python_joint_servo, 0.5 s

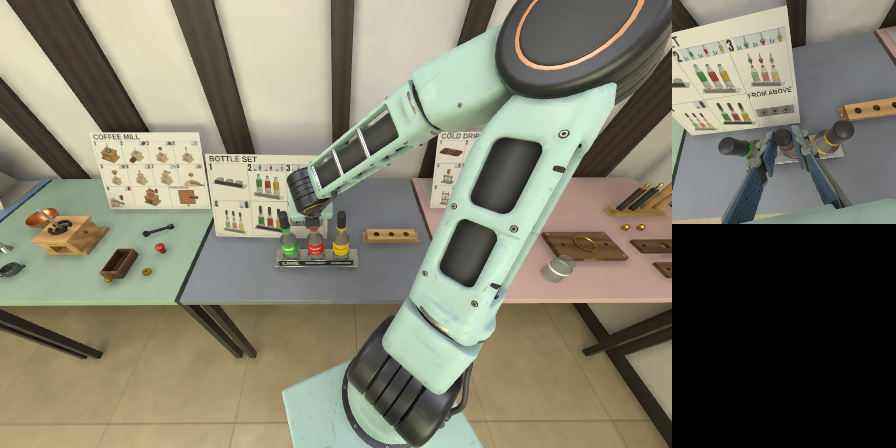R joints 65 29 79 140 82 -39 105, 485 -17 214, 55 -14 -82, -26 -97 -1, 26. Torso joints 376. Base. Camera -6 106 731, 63 -25 -74, -37 -93 0
arm.servo_j([1.131, 0.511, 1.370, 2.436, 1.429, -0.675, 1.825])
arm.gripper.move(0.026)
torso.move(0.376)
base.move(0.000, 0.000, 0.000)

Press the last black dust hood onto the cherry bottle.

arm.servo_j([1.149, 0.509, 1.375, 2.440, 1.419, -0.654, 1.804])
arm.gripper.move(0.015)
